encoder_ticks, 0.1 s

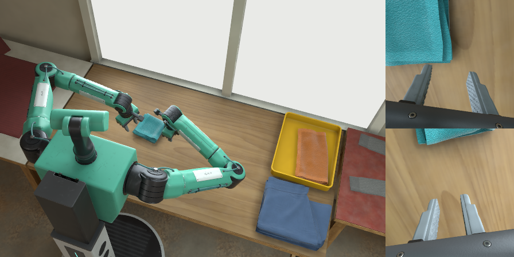R joints 54 43 -58 125 -115 103 167, 487 -170 99, 14 6 -99, 98 -14 13, 29. L joints 89 29 -101 118 76 -77 -22, 485 49 86, 14 -5 -99, -91 39 -15, 48. Torso joints 605. Base. Camera -609 -608 1780, 56 17 -81, 33 -94 3
2660,2535,1392,3465,735,3218,3951,29,3065,2374,900,3388,2912,1168,1801,48,605,0,0,2048

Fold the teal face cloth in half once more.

2660,2535,1392,3465,735,3217,3951,29,3065,2372,900,3392,2905,1161,1835,48,605,0,0,2048
